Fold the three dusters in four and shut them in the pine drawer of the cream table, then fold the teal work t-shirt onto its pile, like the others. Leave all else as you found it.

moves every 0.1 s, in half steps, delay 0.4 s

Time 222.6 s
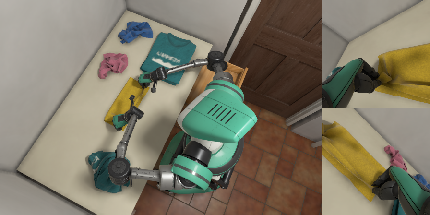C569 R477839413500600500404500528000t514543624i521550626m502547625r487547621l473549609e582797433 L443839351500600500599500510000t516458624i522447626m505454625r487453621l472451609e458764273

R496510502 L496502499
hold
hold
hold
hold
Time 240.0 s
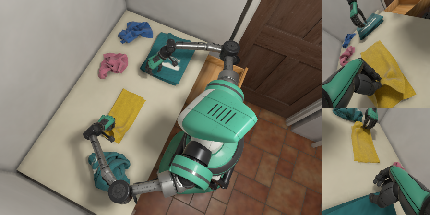C569 R494823430500600500409500459028t515525624i521568625m504568625r487569622l472571609e598778437 L431830344500600500457500410000t515463625i522451625m502453625r488454622l473451609e460772252

L520476540
L522482541
L522488544e496488535
L522494544
L524496545
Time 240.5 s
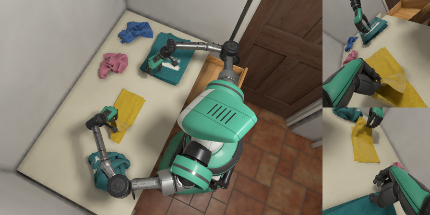C569 R494823430500600500409500459028t515525624i521568625m504568625r487569622l472571609e598778437 L436822352500600500457500410000t515463625i522451625m502453625r488454622l473451609e458767258

L524498545
L518498539
L512500527
L508500513
hold
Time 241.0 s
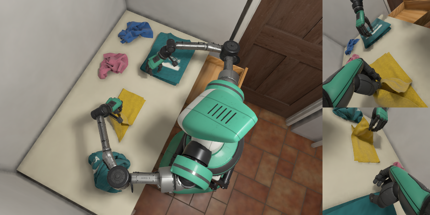C569 R494823430500600500409500459028t515525624i521568625m504568625r487569622l472571609e598778437 L442819365501600500457500410000t515463625i522451625m502453625r488454622l473451609e458766267

hold
hold
L498500499499500502500
hold
hold
hold
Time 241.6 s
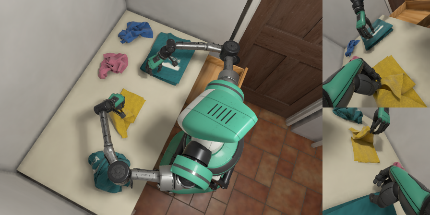C569 R494823430500600500409500459028t515525624i521568625m504568625r487569622l472571609e598778437 L445819370501600500457500410000t515463625i522451625m502453625r488454622l473451609e458766272

hold
L497500490
L491500478
L484502465
L481504458e500498467
L478506456e500498470
L480508457
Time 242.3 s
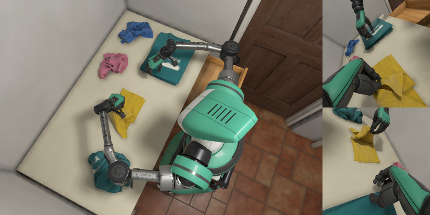C569 R494823430500600500409500459028t515525624i521568625m504568625r487569622l472571609e598778437 L444819370500600499457499410000t515463625i522451625m502453625r488454622l473451609e458766271

L481510458
L482516461
L480520463
L480526463
L482530464
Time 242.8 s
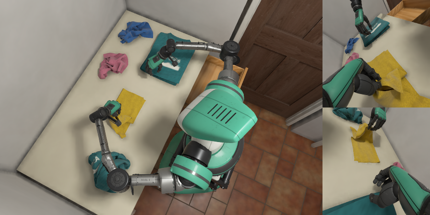C569 R494823430500600500409500459028t515525624i521568625m504568625r487569622l472571609e598778437 L439821359500600499457499410000t515463625i522451625m502453625r488454622l473451609e458766263

L482532464
L484532465e503508482
L482532467e504508485
L484532468e504510485
L482532467
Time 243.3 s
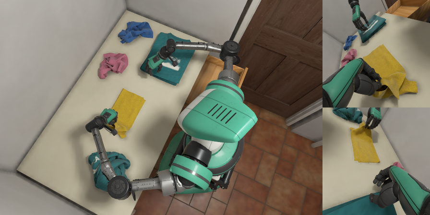C569 R494823430500600500409500459028t515525624i521568625m504568625r487569622l472571609e598778437 L434827349500600499457499410000t515463625i522451625m502453625r488454622l473451609e459770256

L482534467
L486532469501500498500
L489526474
L490518483
L496510492
